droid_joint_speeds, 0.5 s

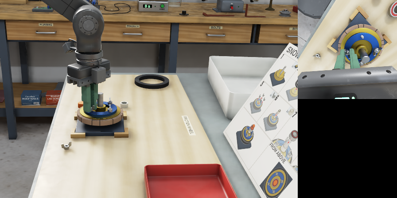R joints -5 31 95 0 54 -133, 504 -28 84, 0 0 -100, 68 74 0, 11. Torso joints 436. Base. Camera 581 -1016 500, 7 93 -37, 100 -7 4

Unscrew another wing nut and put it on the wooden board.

[0.00, 0.00, 0.00, 0.00, 0.00, -1.18, 0.76, 0.000, 0.000, 0.000, 0.000]
